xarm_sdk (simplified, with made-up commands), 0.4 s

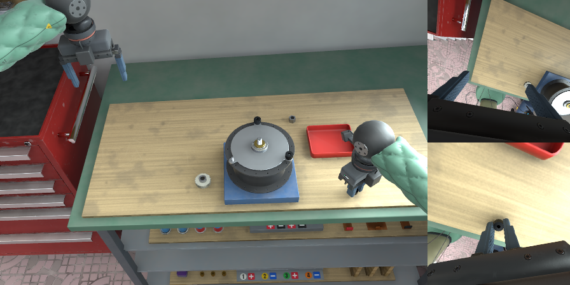R 570 -574 32, 0 -1 -100, 44 -90 0, 19. L 810 43 323, 0 0 -100, 0 -100 0, 110. Camera 58 -214 930, 64 0 -77, -10 -99 -8
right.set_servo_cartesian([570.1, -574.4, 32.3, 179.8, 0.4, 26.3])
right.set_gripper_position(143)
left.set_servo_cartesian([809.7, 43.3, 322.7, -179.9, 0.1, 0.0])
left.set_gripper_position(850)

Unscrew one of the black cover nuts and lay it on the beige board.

right.set_servo_cartesian([570.3, -574.9, 30.2, 180.0, 0.0, 25.3])
right.set_gripper_position(236)
left.set_servo_cartesian([809.6, 43.2, 322.8, -180.0, 0.0, 0.0])
